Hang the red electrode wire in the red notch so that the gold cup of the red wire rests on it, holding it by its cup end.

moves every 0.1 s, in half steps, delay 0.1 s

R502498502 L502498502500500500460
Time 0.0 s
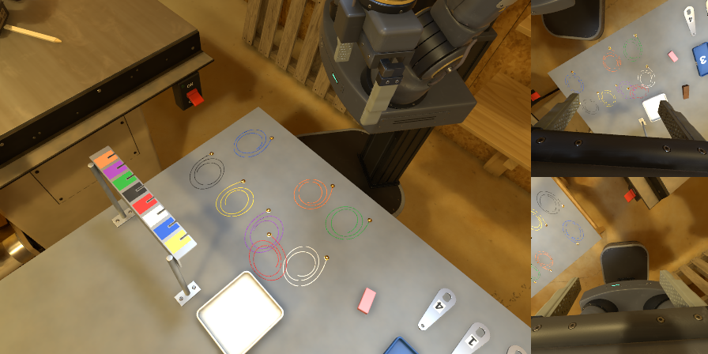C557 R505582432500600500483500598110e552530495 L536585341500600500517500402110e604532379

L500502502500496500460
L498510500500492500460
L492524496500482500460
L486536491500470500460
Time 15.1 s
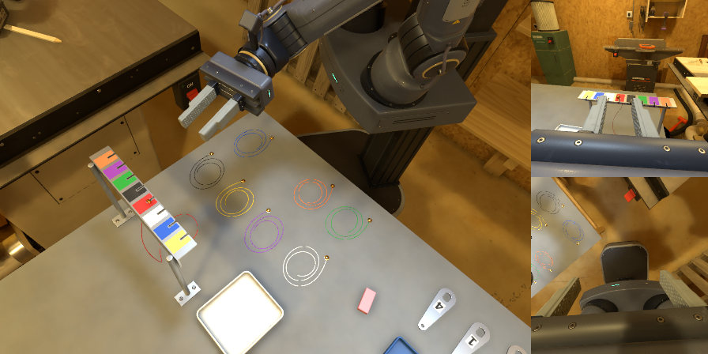C557 R505582432500600500483500598110e552530495 L478605337439518423423508563034e567538369

hold
hold
hold
hold
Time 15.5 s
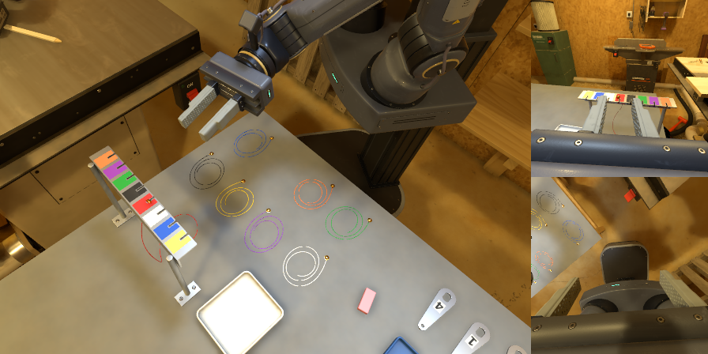C557 R505582432500600500483500598110e552530495 L478605337439518423423508563034e567538369

hold
hold
hold
hold
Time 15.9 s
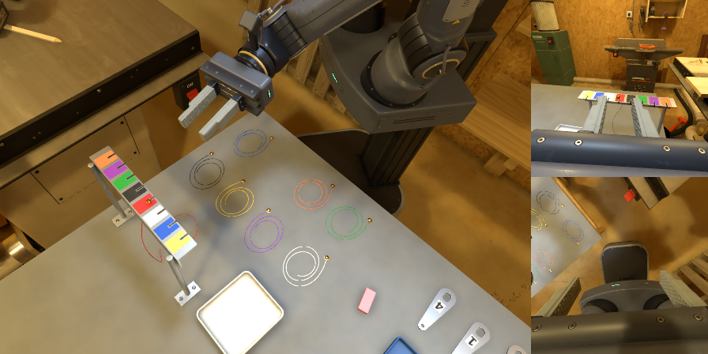C557 R505582432500600500483500598110e552530495 L478605337439518423423508563034e567538369

done
